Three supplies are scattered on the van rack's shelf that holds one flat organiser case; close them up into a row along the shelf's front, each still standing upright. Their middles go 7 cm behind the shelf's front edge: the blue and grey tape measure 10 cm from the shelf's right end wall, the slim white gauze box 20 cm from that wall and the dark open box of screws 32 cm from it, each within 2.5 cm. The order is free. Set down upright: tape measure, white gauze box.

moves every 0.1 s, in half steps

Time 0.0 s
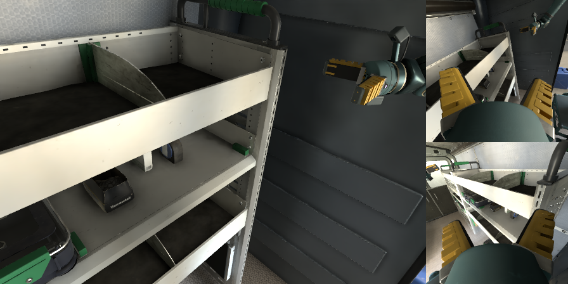C532 R565543383401507490490491599087e649480339 L467529268531507595585542469087e523481209

hold
hold
Re511504504
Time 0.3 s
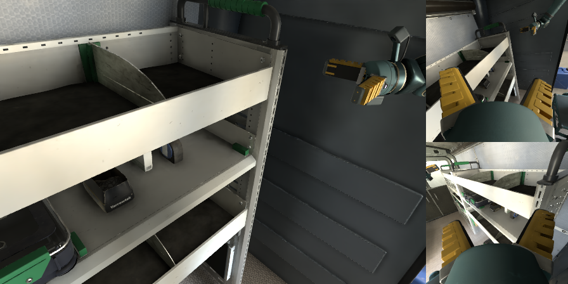C532 R565543383401507490490491599087e649480339 L467529268531507595585542469087e523481209

Re520508506
hold
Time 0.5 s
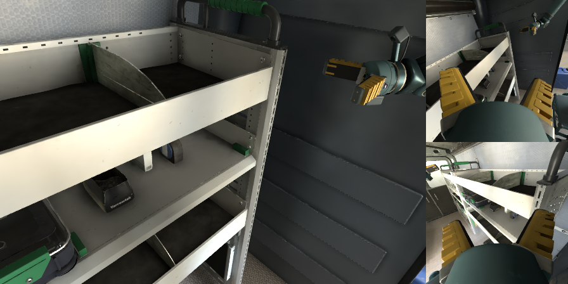C532 R565543383401507491490491599087e651481340 L467529268531507595585542469087e523481208

Re517508504
Re524510507
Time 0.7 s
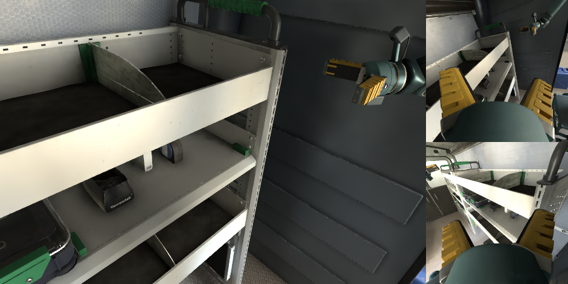C532 R565543383401507490490491599087e652482340 L467529268531507595585542469087e523481209

Re524512507
Re522512507
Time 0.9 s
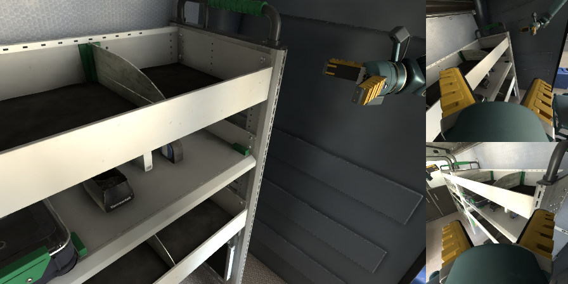C532 R565543383401507491490491599087e655483341 L467529268531507595585542469087e523481208

Re524512507
Re525514509
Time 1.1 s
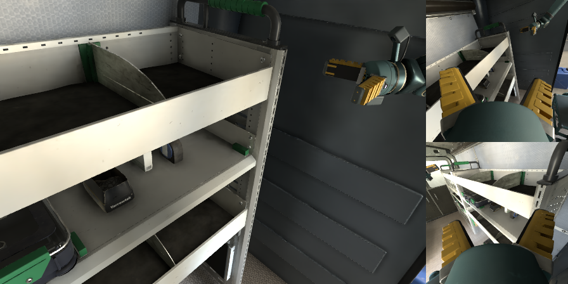C532 R565543383401507491490491599087e658484342 L467529268531507595585542469087e523481209

Re527516510
Re529518510
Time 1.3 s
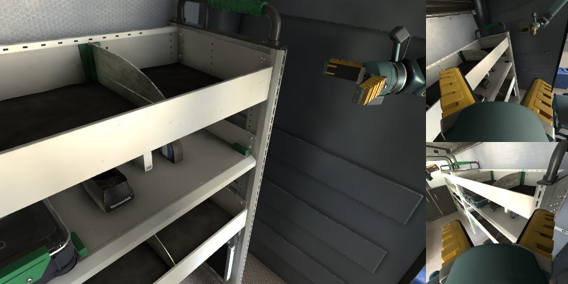C532 R565543383401507490490491599087e660486343 L467529268531507595585542469087e523481209

Re533522511
Re538526512
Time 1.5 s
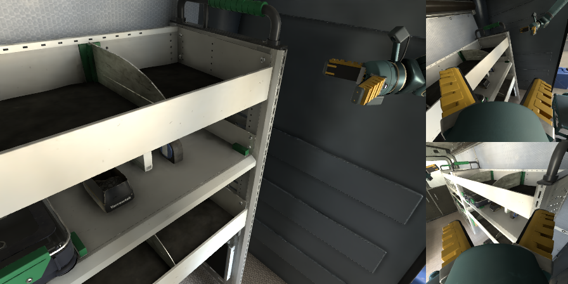C532 R565543383401507490490491599087e664488344 L467529268531507595585542469087e523481209

Re540530514
Re542536515
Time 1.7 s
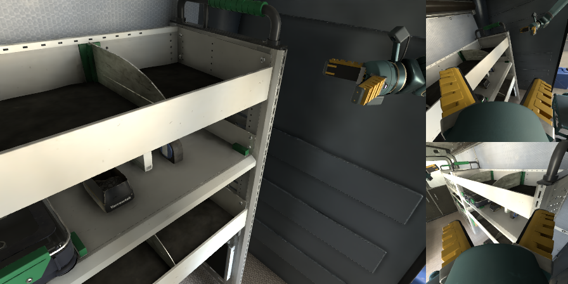C532 R565543383401507491490491599087e668491345 L467529268531507595585542469087e523481209

Re542540515
Re543544517
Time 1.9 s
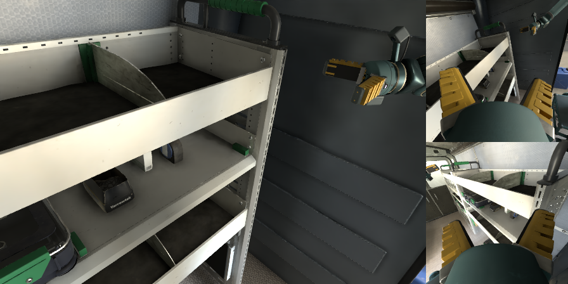C532 R565543383401507490490491599087e673496347 L467529268531507595585542469087e523481209

Re543548517
R500500500
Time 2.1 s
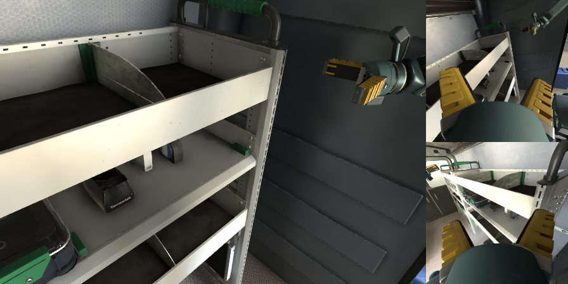C532 R565543383401507490490491599087e673496347 L467529268531507595585542469087e523481209

hold
hold
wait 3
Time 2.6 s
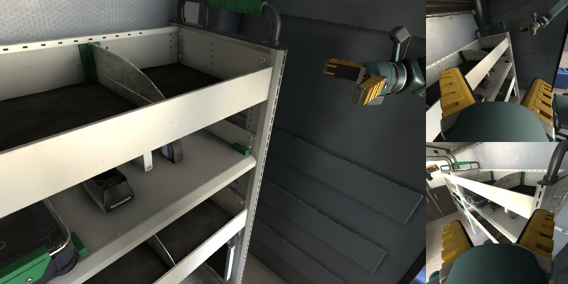C532 R565543383401507490490491599087e673496347 L467529268531507595585542469087e523481209

R496502499500500498500
R491508496497500495500
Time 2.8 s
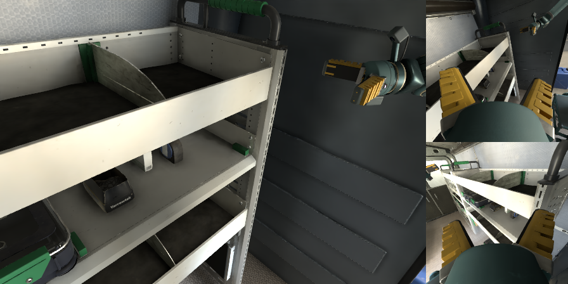C532 R565544383401508490490492599087e673496347 L467529268531507595585542469087e523481209

R484518493493500489500
R479526490491500486500e488504511
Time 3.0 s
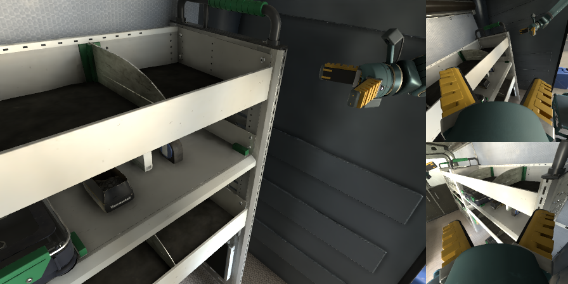C532 R563546382401512490489495599087e672495348 L467529268531507595585542469087e523481209

R473532490490502482500e485504514
R468538487489504478500e479500515
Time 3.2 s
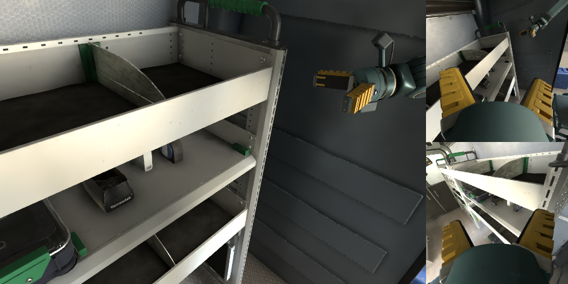C532 R560550381402519490490500600087e670496349 L467529268531507595585542469087e523482209

R465544483488506472500e471496515
R465548481485506471500e466494514
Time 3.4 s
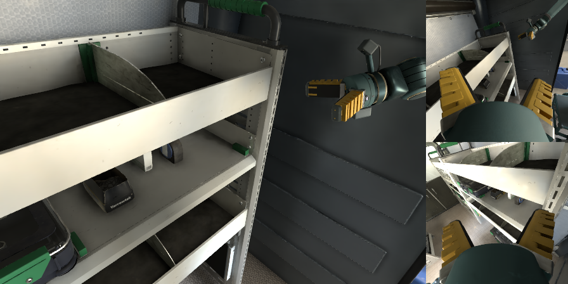C532 R556555379405528491493506600087e667496351 L467529268531507595585542469087e523481209

R465550481487508468500e462494513
R465550481489512468500e458492512
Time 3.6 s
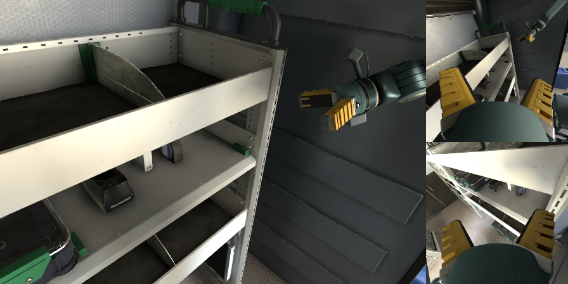C532 R553558377407535492495510599087e664496353 L468529268531507595585542469087e523482209

R498500500500500500500
R499506504 L498502502
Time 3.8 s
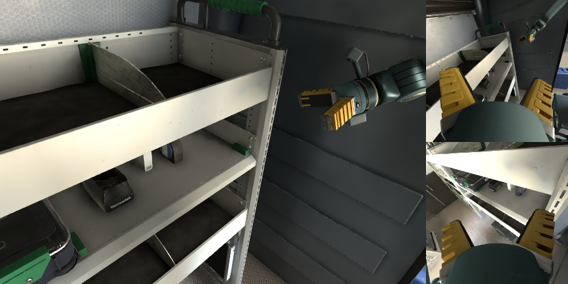C532 R553559377407536492496510599087e664496353 L467529268531507595585542469087e523482209

hold
hold
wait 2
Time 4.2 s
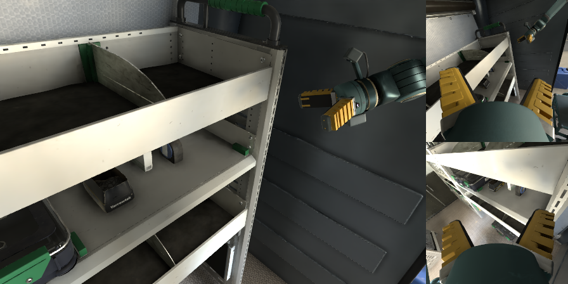C532 R553559377407536492496510599087e664496353 L467529268531507595585542469087e523482209

R500500500500500498500
R498502500499504494500
